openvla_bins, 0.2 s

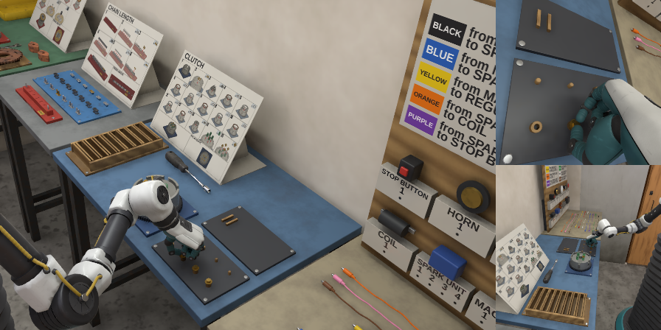R -164 234 1357, -21 82 54, 97 8 25, 0, tips 18 35 106, 19 55 108, 7 44 67, -10 40 59, -21 40 54. Base. Camera 1852, 7 -82 -57

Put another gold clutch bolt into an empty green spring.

128 121 123 128 128 128 0 128 128 128 128 128 128 128 128 126 128 128 127 128 128 127 128 128 128
